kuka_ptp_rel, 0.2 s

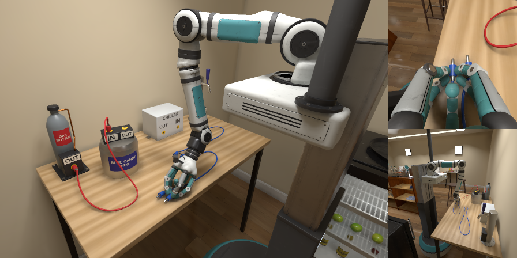R joints -18 80 115 112 49 -55, 307 268 17, -12 70 -71, 67 -47 -58, 22, tips 0 -20 147, 19 -7 147, 10 13 146, 12 -17 93, -13 -4 147. Torso joints 924. Base. Camera -162 668 606, 61 -65 -45, -71 -70 5

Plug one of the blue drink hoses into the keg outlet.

PTP_REL {A1 0.06, A2 0.24, A3 -0.13, A4 0.03, A5 0.02, A6 -0.13}
GRIP(22.8)
SET_little({little_x -3.3, little_y -1.3, little_z -0.7})
